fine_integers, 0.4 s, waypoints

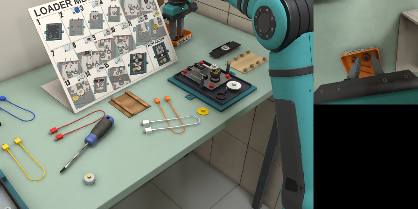R 772 423 883, 0 0 -100, -85 52 0, 31. Base. Camera -414 302 1460, 79 13 -61, 16 -99 0
77209,42320,88342,-15314,27405,-7,3139,0,0,0

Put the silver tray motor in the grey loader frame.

76299,35756,92587,-15448,27325,-66,3139,37,-3,-9
